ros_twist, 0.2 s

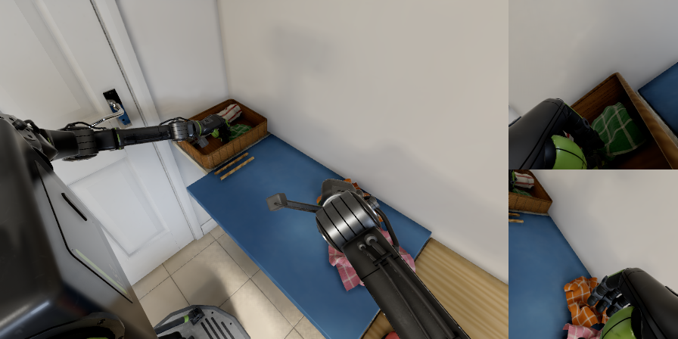R 469 -122 200, 13 8 -99, 85 50 15, 41, tips 15 19 124, 21 75 125, 4 75 125, -13 75 121, -28 78 109. L 598 439 35, 50 3 -87, -87 -4 -50, 2, tips 14 -38 123, 20 -54 126, 4 -55 125, -13 -52 122, -29 -54 110. Base. Camera 162 -265 669, 44 54 -72, 75 -66 -4

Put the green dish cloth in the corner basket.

right_twist: {linear: {x: 0.000, y: 0.000, z: 0.000}, angular: {x: 0.00, y: 0.00, z: 0.00}}
right_gripper: {position: 0.041}
right_thumb: {thumb_x: 0.000, thumb_y: 0.000, thumb_z: 0.000}
right_index: {index_x: 0.000, index_y: 0.000, index_z: 0.000}
right_middle: {middle_x: 0.000, middle_y: 0.000, middle_z: 0.000}
right_ring: {ring_x: 0.000, ring_y: 0.000, ring_z: 0.000}
right_little: {little_x: 0.000, little_y: 0.000, little_z: 0.000}
left_twist: {linear: {x: 0.000, y: 0.000, z: 0.000}, angular: {x: 0.00, y: 0.00, z: 0.00}}
left_gripper: {position: 0.032}
left_thumb: {thumb_x: -0.003, thumb_y: 0.071, thumb_z: 0.007}
left_index: {index_x: 0.005, index_y: -0.068, index_z: -0.003}
left_middle: {middle_x: 0.001, middle_y: -0.033, middle_z: -0.004}
left_ring: {ring_x: 0.004, ring_y: -0.042, ring_z: -0.002}
left_little: {little_x: 0.004, little_y: -0.044, little_z: -0.004}
cmd_vel: {linear: {x: 0.000, y: 0.000}, angular: {z: 0.00}}
